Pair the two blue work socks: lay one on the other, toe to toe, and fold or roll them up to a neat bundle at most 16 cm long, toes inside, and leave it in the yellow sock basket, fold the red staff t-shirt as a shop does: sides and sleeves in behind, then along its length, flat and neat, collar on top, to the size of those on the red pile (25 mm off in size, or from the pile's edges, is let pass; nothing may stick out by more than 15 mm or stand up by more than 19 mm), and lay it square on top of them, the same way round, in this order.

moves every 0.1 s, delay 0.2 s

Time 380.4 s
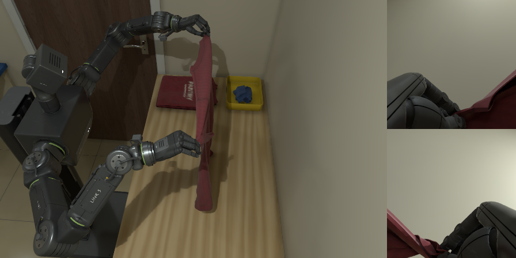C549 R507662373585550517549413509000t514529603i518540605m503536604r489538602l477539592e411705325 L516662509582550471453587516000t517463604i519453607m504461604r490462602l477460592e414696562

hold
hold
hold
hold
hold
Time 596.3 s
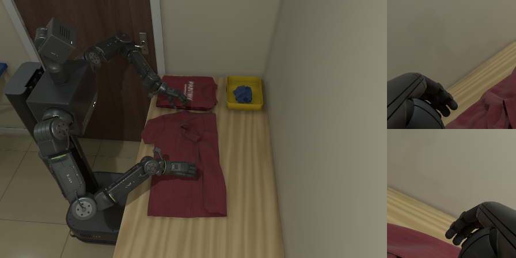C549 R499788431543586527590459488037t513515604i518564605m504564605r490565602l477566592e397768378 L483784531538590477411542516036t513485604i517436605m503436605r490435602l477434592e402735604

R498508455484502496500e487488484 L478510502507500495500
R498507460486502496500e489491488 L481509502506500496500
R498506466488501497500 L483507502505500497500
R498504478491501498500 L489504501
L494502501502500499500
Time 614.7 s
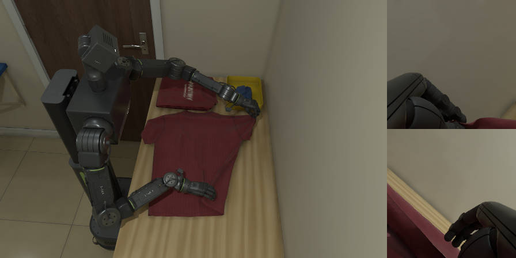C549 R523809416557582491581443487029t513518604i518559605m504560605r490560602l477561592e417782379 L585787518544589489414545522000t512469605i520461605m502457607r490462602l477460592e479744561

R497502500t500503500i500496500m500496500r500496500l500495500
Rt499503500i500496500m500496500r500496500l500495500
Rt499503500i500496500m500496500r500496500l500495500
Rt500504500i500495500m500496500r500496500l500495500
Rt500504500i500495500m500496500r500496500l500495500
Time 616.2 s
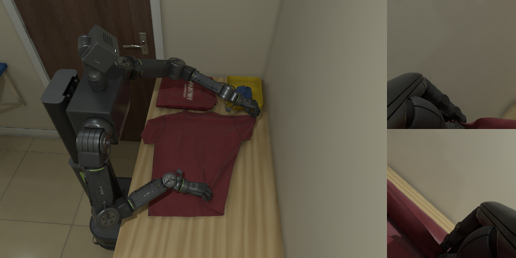C549 R522810416557582491581443487000t513529606i518542605m503542606r490542602l476540592e417782379 L585787518544589489414545522000t512469605i520461605m502457607r490462602l477460592e479744561

Rt502521492i498489496m501493496
hold
hold
hold
hold
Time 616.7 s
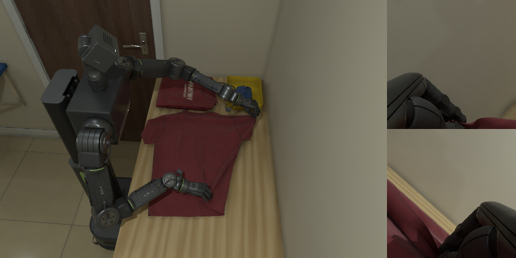C549 R522810416557582491581443487000t512531605i516542605m504541606r490538602l476540592e417782379 L585787518544589489414545522000t512469605i520461605m502457607r490462602l477460592e479744561

R501495497500499501500
R504489494
R507482490501498502500
R509479488501498503500
R511477487501498504500
R512477486500498504500
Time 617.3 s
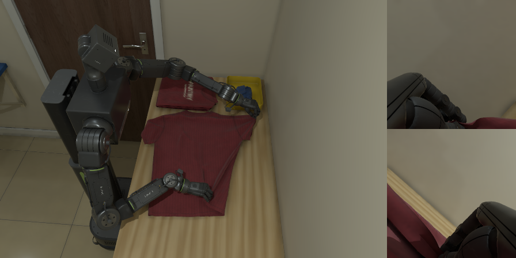C549 R524806414555583492582445488000t512531605i516542605m504541606r490538602l476540592e419780375 L585787518544589489414545522000t512469605i520461605m502457607r490462602l477460592e479744561

R514479486500497504500
R515483486501497504500
R517487485501497504500
R519490485501497504500 L499500500
R522492485500496504500 L500501499
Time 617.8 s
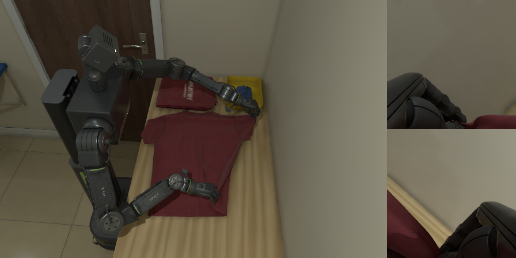C549 R530799409550586494586449491000t512531605i516542605m504541606r490538602l476540592e426774369 L585787518544589489414545522000t512469605i520461605m502457607r490462602l477460592e479744561

R524493485500496504500 L501502498
R527494484500496505500e526482491 L501503498
R528495484500496504500e527482493 L502503498
R528495485501497504500 L502504497
R527496487501497504500 L502504497
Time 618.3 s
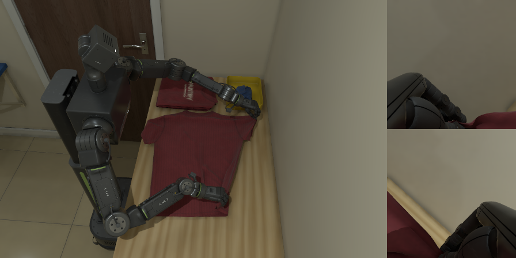C549 R541796402544590498590456496000t512531605i516542605m504541606r490538602l476540592e436767365 L586788518544589489413545522000t512469605i520461605m502457607r490462602l477460592e480745560

R526499489500497504500 L502504497
R526502490500497504500 L503505498
R526505491500498504500 L504506497
R526509492500498504500 L506507496
R526512493500498504500 L507507496
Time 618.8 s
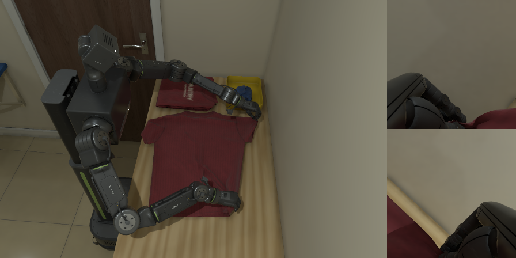C549 R552796397539592500592461499000t512531605i516542605m504541606r490538602l476540592e446762366 L587790516544589489414545522000t512469605i520461605m502457607r490462602l477460592e481745557

R525514493500498503500 L507507496
R524515494500498503500 L507507496
R522515494500499503500 L506507497
R519513495499499503500 L505506497
R516510496499499502500 L504504498
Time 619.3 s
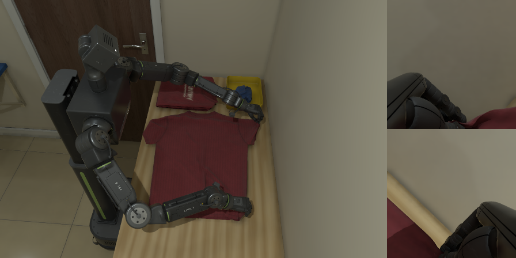C549 R563803395534594501594466502000t512531605i516542605m504541606r490538602l476540592e456760372 L591794515544589489413545522000t512469605i520461605m502457607r490462602l477460592e484746551

R510505498 L502502498
R505502499
R500500500500500500500
R499499500 L498499500
hold
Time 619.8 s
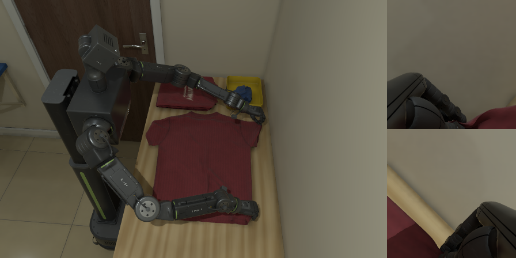C549 R569806393531595501595469503000t512531605i516542605m504541606r490538602l476540592e461758375 L593795514544589489414545522000t512469605i520461605m502457607r490462602l477460592e485745548

hold
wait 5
R497497500 L494494500
R495494500500500499500 L489489500500500499500
R492491500500501498500 L484483501
R491489501500501497500 L482478502
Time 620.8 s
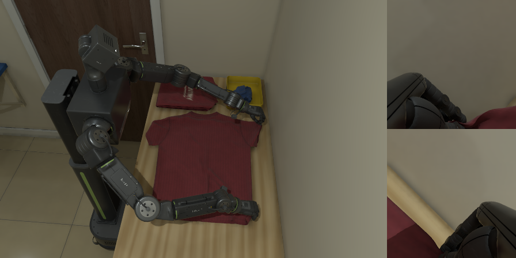C549 R569806393531595501595469503000t512531605i516542605m504541606r490538602l476540592e460758374 L592794514544589489414545522000t512469605i520461605m502457607r490462602l477460592e484746550

R490488500 L480475502500500499500
R490487500500500497500 L479474502499500498500
R489488500500500497500 L477474502
R488488500500501497500 L476475502
R488489501500501497500 L475477501500501499500
